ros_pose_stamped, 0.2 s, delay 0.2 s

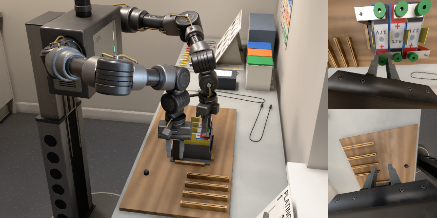R 497 -294 188, 0 0 -100, -99 -16 0, 31. L 557 -41 154, 1 0 -100, 18 98 0, 22. Base. Camera 798 -1446 1009, -25 84 -48, 96 28 -1
right_pose: {position: {x: 0.4972, y: -0.2941, z: 0.1878}, orientation: {x: 0.761, y: -0.648, z: 0.002, w: 0.001}}
right_gripper: {position: 0.0313}
left_pose: {position: {x: 0.5573, y: -0.0405, z: 0.1542}, orientation: {x: 0.092, y: 0.996, z: -0.002, w: 0.003}}
left_gripper: {position: 0.0221}
base: {forward: 0.0000, left: 0.0000, turn_left: 0.000}

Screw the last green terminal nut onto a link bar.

left_pose: {position: {x: 0.5575, y: -0.0405, z: 0.1447}, orientation: {x: 0.092, y: 0.996, z: -0.002, w: 0.003}}
left_gripper: {position: 0.0001}
